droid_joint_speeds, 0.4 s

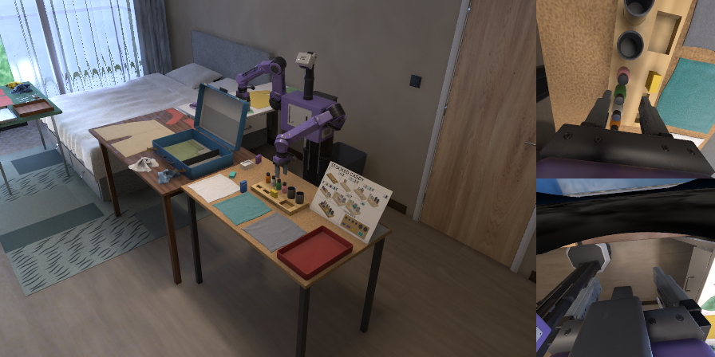R joints 167 -18 -74 136 40 -69 -66, 179 -485 1111, 0 0 -100, 0 -100 0, 94. L joints 131 30 35 102 -38 -68 -33, 509 193 972, 0 0 -100, 99 -11 0, 49. Torso joints 779. Base. Camera 2104 1611 2207, -62 -59 -51, -69 72 1

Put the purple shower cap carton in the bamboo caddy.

[0.00, 0.02, -0.01, -0.01, -0.01, 0.00, -0.01, 0.00, 0.00, -0.02, 0.01, 0.00, 0.00, 0.00, 0.01, 0.48, 0.000, 0.000, 0.000, -0.273]
